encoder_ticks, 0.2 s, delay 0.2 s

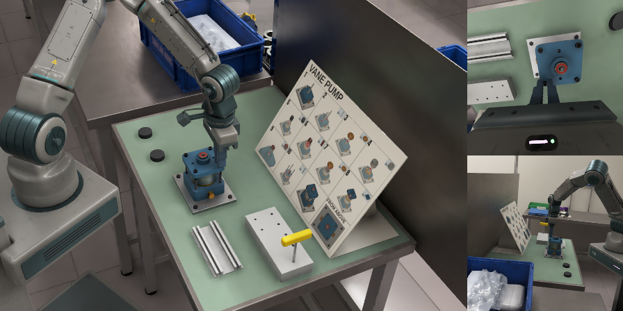R joints -15 45 -72 122 55 56 121, 379 -264 117, 0 0 -100, 49 87 0, 8. Torso joints 509. Base. Camera -439 -954 1047, 60 47 -65, 63 -78 1
1875,2565,1230,3434,2668,2684,3427,8,509,0,0,2048

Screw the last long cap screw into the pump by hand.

1889,2538,1259,3433,2640,2659,3303,18,509,0,0,2048
